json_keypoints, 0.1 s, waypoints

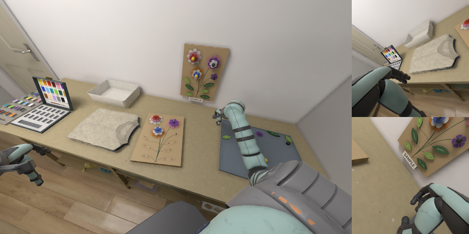R 408 -524 95, 0 0 -100, 84 -54 0, 17, tips 14 19 91, 14 60 91, 6 36 62. L 419 206 253, 0 0 -100, -100 0 0, 81, tips 13 10 103, 18 -89 104, 3 -90 105. Base. Head -30 40. Camera 113 -43 607, 60 -38 -70, -50 -87 5
{"right": {"points": [407.8, -524.3, 214.6, 392.4, -513.8, 94.7, 423.6, -533.8, 94.6], "thumb": [13.8, 18.6, 90.7], "index": [14.1, 59.9, 91.2], "middle": [5.5, 36.5, 62.2]}, "left": {"points": [419.3, 205.7, 373.0, 368.7, 205.6, 253.1, 469.3, 205.7, 252.9], "thumb": [12.8, 10.3, 103.3], "index": [17.8, -89.1, 104.3], "middle": [3.4, -89.5, 105.2]}, "base": [0.0, 0.0, 0.000], "head": [-0.522, 0.699]}

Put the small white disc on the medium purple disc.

{"right": {"points": [346.2, -599.2, 208.2, 330.4, -590.0, 88.2, 361.7, -608.6, 88.2], "thumb": [14.0, 18.1, 90.7], "index": [14.1, 60.2, 91.1], "middle": [5.5, 36.5, 62.3]}, "left": {"points": [419.2, 205.8, 373.0, 368.7, 205.8, 253.1, 469.3, 205.8, 252.9]}, "base": [0.0, 0.1, 0.000], "head": [-0.519, 0.699]}
